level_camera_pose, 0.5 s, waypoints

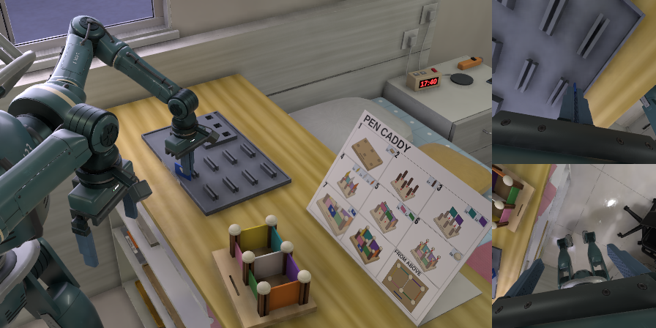R -217 649 663, 0 100 0, -37 0 -93, 110. L -153 936 1209, 0 100 0, -64 0 -77, 3. Base. Camera 980, 0 60 80, 100 -1 0
R446662416500600500463500407110 L462734552500600500436500423003 B500500500

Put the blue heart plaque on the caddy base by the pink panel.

L462726550500600500436500423000
